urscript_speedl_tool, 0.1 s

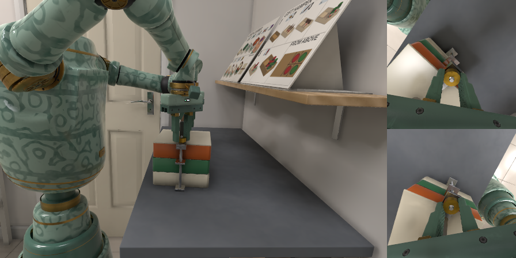R -27 172 653, 1 100 1, -81 1 -59, 25. L -16 175 855, 0 100 -1, 85 1 52, 25. Base. Camera 335, 1 22 98, 100 -4 0

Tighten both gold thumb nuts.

speedl(in_tool([0.004, 0.002, 0.000, 0.00, 0.00, 0.00]), a=5) # right
rq_move(254) # right
speedl(in_tool([-0.004, -0.003, 0.000, 0.00, 0.00, 0.00]), a=5) # left
rq_move(254) # left
set_base([0.000, 0.000, 0.00])
